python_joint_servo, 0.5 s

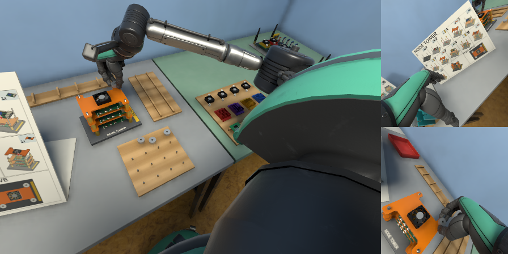R joints 60 59 -52 107 53 -67 33, 565 -240 118, 2 0 -100, 99 16 2, 15, tips 15 31 125, 24 61 126, 7 61 126, -10 40 66, -21 39 59. L joints 59 116 -50 126 115 -48 -17, 383 372 213, 0 0 -100, -88 48 0, 96, tips 15 12 123, 21 -106 124, 4 -106 125, -13 -107 122, -28 -104 102. Torso joints 238. Base. Head -46 46. Camera 111 -57 483, 38 -50 -78, -71 -70 9
right.servo_j([1.047, 1.032, -0.909, 1.865, 0.927, -1.162, 0.580])
right.gripper.move(0.015)
right.move_thumb(0.015, 0.031, 0.125)
right.move_index(0.024, 0.061, 0.126)
right.move_middle(0.007, 0.061, 0.126)
right.move_ring(-0.010, 0.040, 0.066)
right.move_little(-0.021, 0.039, 0.059)
left.servo_j([1.029, 2.022, -0.879, 2.208, 2.015, -0.839, -0.304])
left.gripper.move(0.096)
left.move_thumb(0.015, 0.012, 0.123)
left.move_index(0.021, -0.106, 0.124)
left.move_middle(0.004, -0.106, 0.125)
left.move_ring(-0.013, -0.107, 0.122)
left.move_little(-0.028, -0.104, 0.102)
torso.move(0.238)
base.move(0.000, 0.000, 0.000)
head.move(-0.799, 0.804)

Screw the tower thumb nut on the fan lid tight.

right.servo_j([1.089, 0.916, -0.966, 1.885, 0.654, -1.462, 1.093])
right.gripper.move(0.000)
right.move_thumb(0.018, 0.056, 0.115)
right.move_index(0.022, 0.047, 0.121)
right.move_middle(0.006, 0.048, 0.119)
right.move_ring(-0.010, 0.040, 0.061)
right.move_little(-0.020, 0.040, 0.055)
left.servo_j([1.029, 2.020, -0.876, 2.206, 2.016, -0.842, -0.303])
torso.move(0.237)
base.move(0.000, 0.000, 0.001)
